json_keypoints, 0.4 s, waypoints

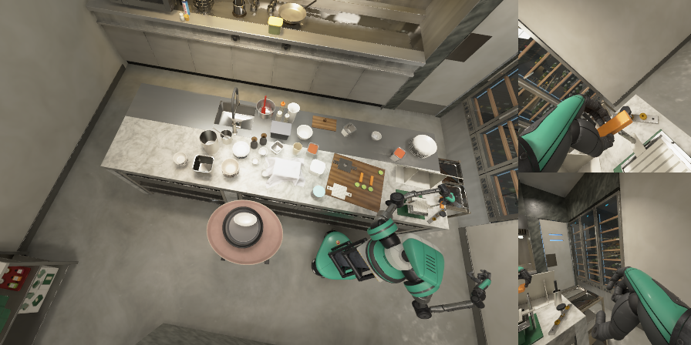R 458 -357 320, 51 66 -55, 84 -25 48, 27, tips 17 18 107, 16 76 108, 6 44 74, -10 40 66, -22 39 60. L 677 102 267, 13 -12 -98, -67 72 -18, 20, tips 15 -29 124, 24 -64 125, 6 -64 125, -10 -41 57, -22 -41 51. Base. Camera -923 496 1925, 22 30 -93, 87 -48 5
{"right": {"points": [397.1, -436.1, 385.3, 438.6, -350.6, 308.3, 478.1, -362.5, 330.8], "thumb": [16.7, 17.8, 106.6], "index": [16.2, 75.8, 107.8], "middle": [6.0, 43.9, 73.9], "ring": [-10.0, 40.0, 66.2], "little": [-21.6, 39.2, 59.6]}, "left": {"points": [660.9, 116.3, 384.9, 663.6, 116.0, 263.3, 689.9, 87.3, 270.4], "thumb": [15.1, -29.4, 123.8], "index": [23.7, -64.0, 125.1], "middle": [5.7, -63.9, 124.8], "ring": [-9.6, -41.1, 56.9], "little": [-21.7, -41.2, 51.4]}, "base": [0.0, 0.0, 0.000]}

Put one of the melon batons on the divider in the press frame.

{"right": {"points": [396.1, -434.3, 386.1, 437.6, -348.9, 309.0, 477.2, -360.8, 331.5], "thumb": [17.3, 17.4, 106.4], "index": [16.1, 75.9, 107.8], "middle": [6.0, 43.7, 73.4], "ring": [-10.0, 40.0, 66.3], "little": [-21.4, 39.2, 59.6]}, "left": {"points": [624.3, 142.0, 346.0, 632.3, 136.9, 225.7, 651.5, 121.7, 230.2], "thumb": [16.1, -41.1, 120.4], "index": [22.4, -58.4, 124.0], "middle": [5.5, -58.3, 122.9], "ring": [-10.6, -42.3, 55.8], "little": [-21.3, -41.0, 51.5]}, "base": [-0.1, -0.1, -0.001]}
